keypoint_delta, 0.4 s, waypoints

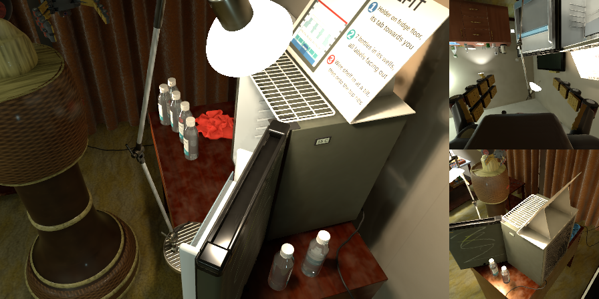R -347 411 864, 57 19 -80, 82 -3 58, 128. Base. Camera 1780, 3 69 72, 100 -5 0

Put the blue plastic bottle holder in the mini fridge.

R605533563465595560420575452
